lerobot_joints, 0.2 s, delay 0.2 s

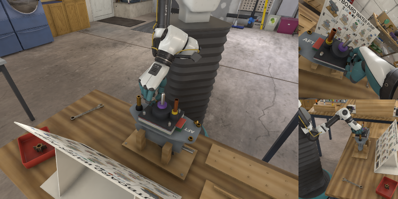R joints 10 5 106 -25 -92 48, 443 -337 194, 0 0 -100, 59 -81 0, 2, tips 18 34 106, 22 59 108, 7 43 71, -10 40 63, -21 39 56. Torso joints 450. Base. Camera 891 -458 562, -77 18 -61, 21 98 1
{"j1.pos": 9.5, "j2.pos": 4.7, "j3.pos": 105.6, "j4.pos": -24.5, "j5.pos": -91.6, "j6.pos": 48.3, "grip.pos": 2, "thumb_x.pos": 17.7, "thumb_y.pos": 34.4, "thumb_z.pos": 105.8, "index_x.pos": 21.8, "index_y.pos": 59.3, "index_z.pos": 107.6, "middle_x.pos": 6.5, "middle_y.pos": 43.3, "middle_z.pos": 70.6, "ring_x.pos": -10.2, "ring_y.pos": 39.7, "ring_z.pos": 62.6, "little_x.pos": -21.1, "little_y.pos": 39.4, "little_z.pos": 56.4, "t1.pos": 449.6, "forward.pos": 0.0, "left.pos": 0.0, "turn_left.pos": 0.0}

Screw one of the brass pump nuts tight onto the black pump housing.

{"j1.pos": 16.3, "j2.pos": 0.0, "j3.pos": 94.9, "j4.pos": -37.8, "j5.pos": -101.5, "j6.pos": 70.4, "grip.pos": 1, "thumb_x.pos": 17.3, "thumb_y.pos": 33.3, "thumb_z.pos": 105.7, "index_x.pos": 21.2, "index_y.pos": 60.4, "index_z.pos": 107.5, "middle_x.pos": 6.6, "middle_y.pos": 43.3, "middle_z.pos": 70.7, "ring_x.pos": -10.1, "ring_y.pos": 39.7, "ring_z.pos": 62.7, "little_x.pos": -21.2, "little_y.pos": 40.0, "little_z.pos": 56.0, "t1.pos": 449.6, "forward.pos": 0.0, "left.pos": 0.0, "turn_left.pos": 0.0}
